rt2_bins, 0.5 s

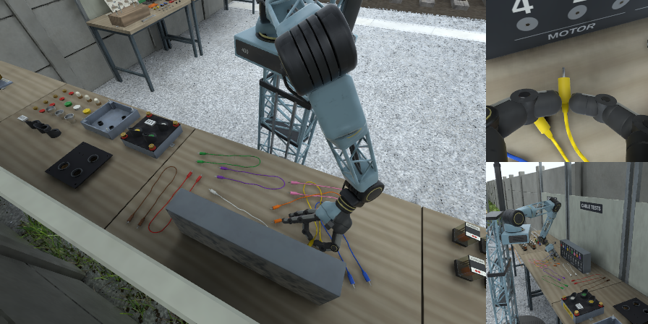R 426 517 44, 58 -9 -81, -5 -100 8, 7, tips 0 -18 158, 30 114 166, 0 12 159, -30 114 165. Camera 778 549 855, -43 -46 -78, -71 71 -3

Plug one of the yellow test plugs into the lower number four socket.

0 127 128 133 128 128 128 255 128 129 128 128 123 132 128 126 127 128 118 134
